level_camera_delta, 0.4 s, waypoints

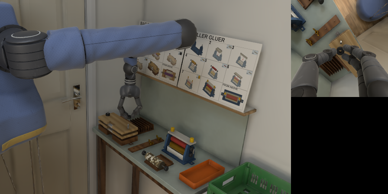R -53 673 1518, 1 100 0, -100 1 2, 15, tips 0 -20 176, 15 19 178, -15 17 177. Base. Camera 837, 2 35 94, 100 -5 0

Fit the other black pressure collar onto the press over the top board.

R499504497500500500485t500506498i500494498m500497499 B500500500
